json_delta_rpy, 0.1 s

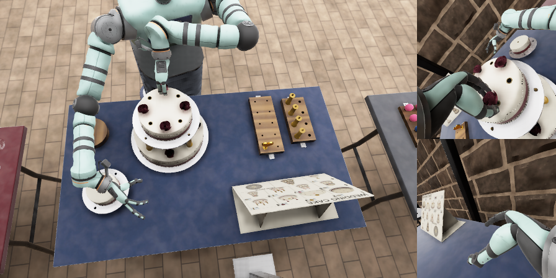R 704 -308 163, 4 86 -50, 100 -4 0, 81, tips 13 -1 104, 18 79 105, 3 128 86. L 389 -116 285, 0 0 -100, -97 26 0, 28, tips 13 -18 104, 18 -59 105, 4 -59 105. Base. Camera 960 -204 1117, -35 19 -92, 37 93 5

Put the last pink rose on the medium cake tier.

{"left": {"position": {"x": 0.2, "y": 0.0, "z": -5.0}, "grip": 0.16}}
